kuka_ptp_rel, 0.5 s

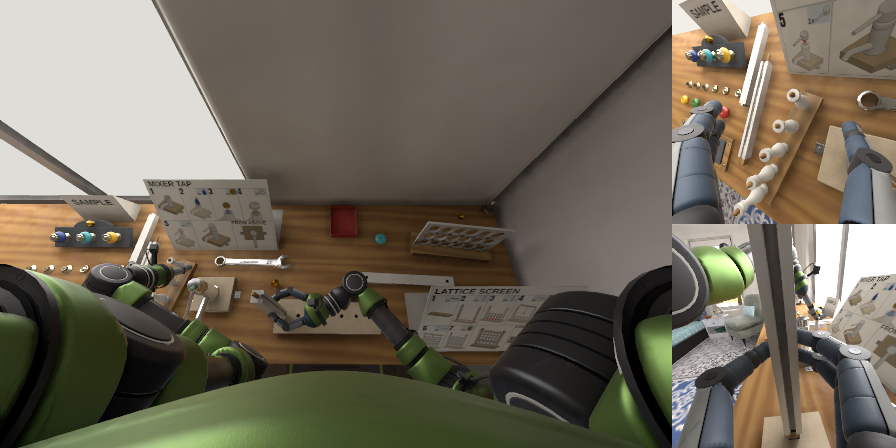R joints -39 -16 99 89 -88 -9, 261 173 207, 6 100 0, 100 -6 0, 22, tips 0 -20 144, 12 19 146, -12 19 146. L joints 60 -6 120 31 -107 33, 383 550 182, 43 48 -76, 15 -87 -47, 126, tips 0 75 145, 12 -74 147, -12 -74 147. Torso joints 701. Base. Head 0 60. Camera 149 1 910, 47 0 -88, 0 -100 0

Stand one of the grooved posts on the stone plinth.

R: PTP_REL {A1 0.16, A2 0.45, A3 -2.44, A4 0.04, A5 -0.14, A6 -1.98}
R: GRIP(7.1)
